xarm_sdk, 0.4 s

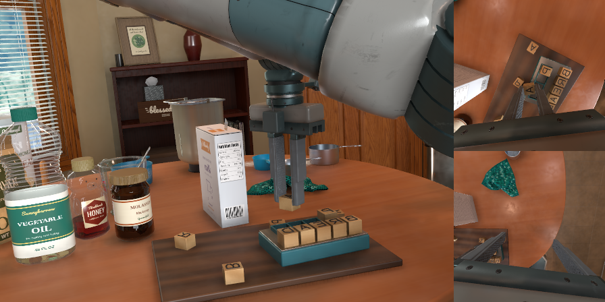R 689 75 267, 0 0 -100, 0 -100 0, 128. L 525 316 92, 0 1 -100, -75 -66 -1, 28. Camera -288 476 345, 98 -7 -19, -8 -99 -8
right.set_servo_cartesian([689.2, 75.3, 266.9, 179.9, 0.1, 0.0])
right.set_gripper_position(850)
left.set_servo_cartesian([524.5, 316.4, 92.5, -179.4, 0.3, -48.6])
left.set_gripper_position(187)

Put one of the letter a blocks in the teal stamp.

right.set_servo_cartesian([689.5, 75.2, 267.0, 179.9, 0.1, 0.0])
left.set_servo_cartesian([504.2, 282.7, 93.1, -179.8, 0.6, -76.9])
left.set_gripper_position(120)
